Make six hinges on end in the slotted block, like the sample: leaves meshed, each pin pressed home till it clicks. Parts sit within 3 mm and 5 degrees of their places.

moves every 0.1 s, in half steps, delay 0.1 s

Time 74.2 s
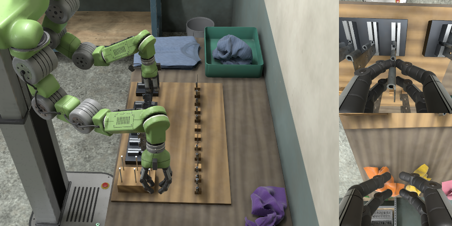C543 R487788473499597474600500496013t518485646i518514647m482515647r482486647e426755526 L480807625510599499504500600000t518505646i518493646m482495645r482505645e405774645

L499502504
L499508504499500502500
L499510502
L499508502
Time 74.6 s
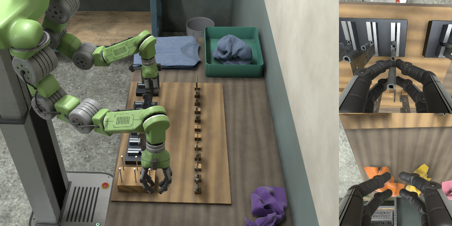C543 R487788473499597474600500496013t518485646i518514647m482515647r482486647e426755526 L480808625509600499504500600000t518505646i518493646m482495645r482505645e405775645

L504506501
L506504502
L501506503501500496500
L493510502501500492500
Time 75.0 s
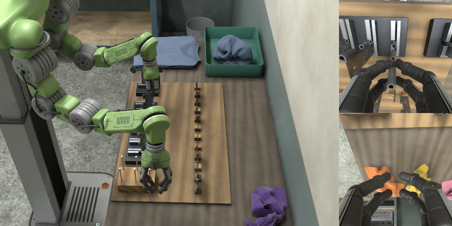C543 R487788473499597474600500496013t518485646i518514647m482515647r482486647e426755526 L481809625509600499504500600000t518505646i518493646m482495645r482505645e406776645

L487514502498500487500e468522509
L482514503499500483500
L482512503499500483500
L485508501499502485500
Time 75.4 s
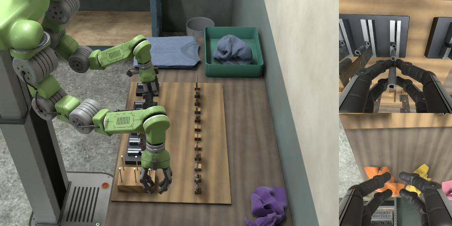C543 R487788473499597474600500496013t518485646i518514647m482515647r482486647e426755526 L479813625521598499504500600000t518505646i518493646m482495645r482505645e397782647

L491506501
L497506501501500498500
L499502502
hold
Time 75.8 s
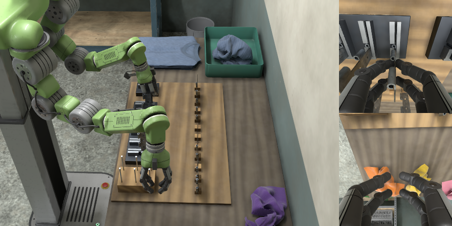C543 R487788473498597474600500496013t518485646i518514647m482515647r482486647e426755526 L478814625525597499505500600000t518505646i518493646m482495645r482505645e395783647

hold
hold
Lt500492497i500512495m500511495r500488495
Lt501500500i500501500m500501500r500499500
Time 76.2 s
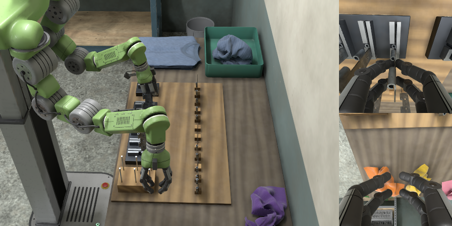C543 R487788473499597474600500496013t518485646i518514647m482515647r482486647e426755526 L478814625525597499505500600000t518505646i518493646m482495645r482505645e395783647

Lt500501500i500499500m500499500r500501500
Lt500501499i500499499m500499499r500501499
Lt500502499i500498499m500499499r500502499
L497500501t500502500i500498500m500498500r500502500
Lt500507500i500494500m500494500r500506500
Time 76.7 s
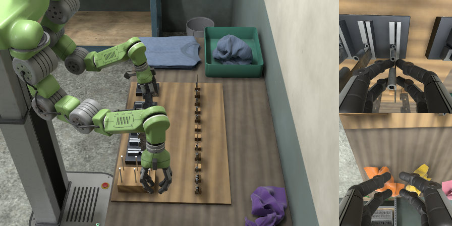C543 R487788473499597474600500496013t518485646i518514647m482515647r482486647e426755526 L478814625524597499505500600001t519508646i518490646m482492645r482508645e395783647

Lt500506501i500495501m500494501r500506501
Lm500495501r500505501
hold
L499486502t500501500r500502500
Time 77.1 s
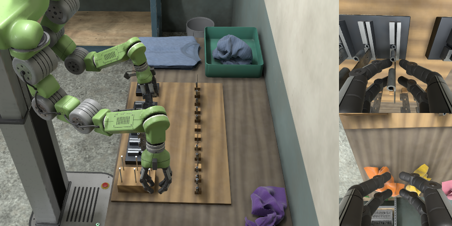C543 R487788473499597474600500496013t518485646i518514647m482515647r482486647e426755526 L478814625525597499505500600012t519514647i518486646m482486646r482513646e394783647

L499462502
L497438501r500501500
L497422501
L506422506500508500500
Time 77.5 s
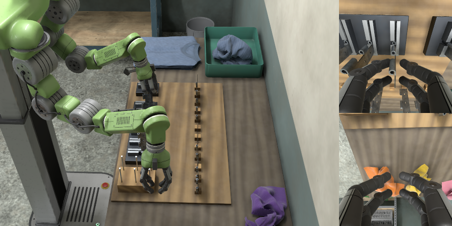C543 R487788473499597474600500496013t518485646i518514647m482515647r482486647e426755526 L478804625525597499505500600013t519515646i518485646m482486646r482515646e397778647

L525432514500520500500
L543454524500536500500
L559482533498550499500
L568500538498558499500
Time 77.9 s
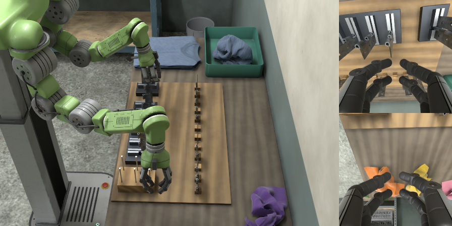C543 R487788473499597474600500496013t518485646i518514647m482515647r482486647e426755526 L484792628524597494524500597013t519515646i518485646m482486646r482515646e406770646

L571504541501560498500
L569504539501560498500
L569506539499560497500
L569506539499560497500
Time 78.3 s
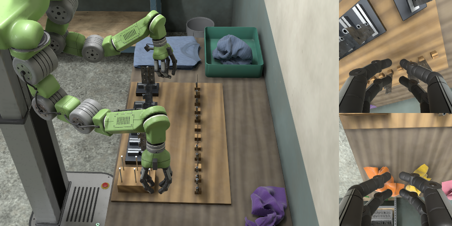C543 R487788473499597474600500496013t518485646i518514647m482515647r482486647e426755526 L498793635519597485560501580013t519515646i518485646m482486646r482515646e417767648

L569504539499560497500
L572504538499562496500
L572506538501560496500
L570506537501558498500
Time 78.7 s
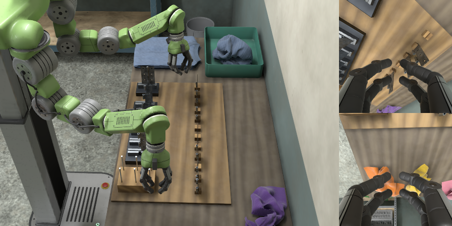C543 R487788473499597474600500496013t518485646i518514647m482515647r482486647e426755526 L515795644509597476591501541013t519515646i518485646m482486646r482515646e438756654

L568504536499558497500
L559502532499552496500
L543502522501538496500
L525502514501522496500e536482507
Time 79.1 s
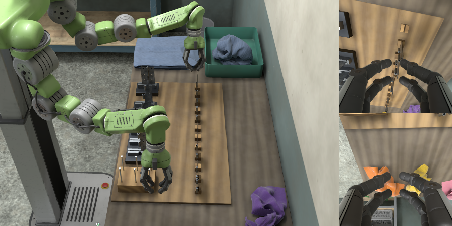C543 R487788473499597474600500496013t518485646i518514647m482515647r482486647e426755526 L529796651500596474600501502013t519515646i518485646m482486646r482515646e454744658

Re504500499 L509500505501510498500e518500504
Le506502500
hold
hold
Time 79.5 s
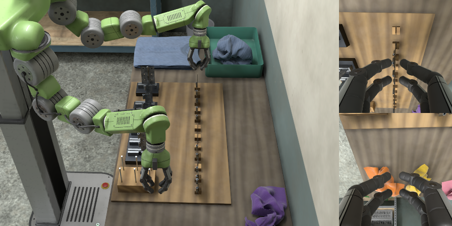C543 R487787473499597474600500496013t518485646i518514647m482515647r482486647e426755526 L531796652498597474600500495013t519515646i518485646m482486646r482515646e456744658

hold
hold
L498500499
hold
hold
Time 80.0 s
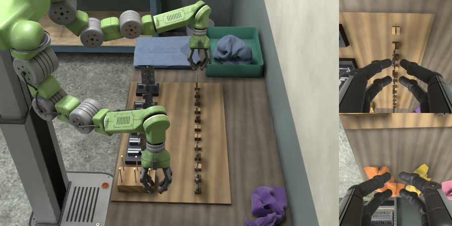C543 R487788473498597474600500496013t518485646i518514647m482515647r482486647e426755526 L531796652498597474600500495013t519515646i518485646m482486646r482515646e456744658

hold
L496520501
L496542501500498500500
L496562501
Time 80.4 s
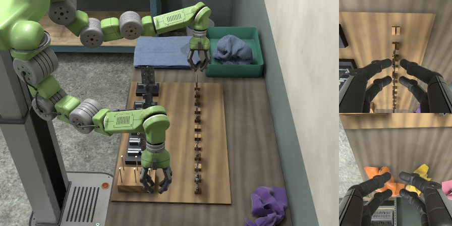C543 R487788473499597474600500496013t518485646i518514647m482515647r482486647e426755526 L531801652498597474600501495013t519515646i518485646m482486646r482515646e456747658

L497570501
L497574503
L497568501
L497554501
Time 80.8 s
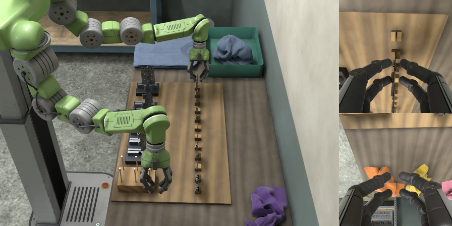C543 R487788473499597474600500496013t518485646i518514647m482515647r482486647e426755526 L531816652498597474600501496013t519515646i518485646m482486646r482515646e455754658

L496538501
L497518501
hold
hold
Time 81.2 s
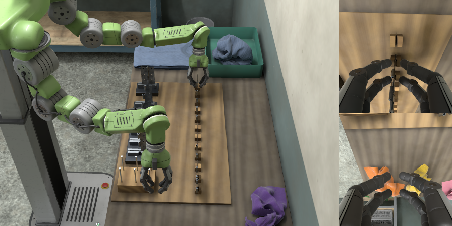C543 R487788473499597474600500496013t518485646i518514647m482515647r482486647e426755526 L531822652498597474600500496013t519515646i518485646m482486646r482515646e455756658

hold
hold
hold
L496498501
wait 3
Lt500495500i500505500m500505500r500495500
hold
Lt500495500i500505500m500505500r500495500
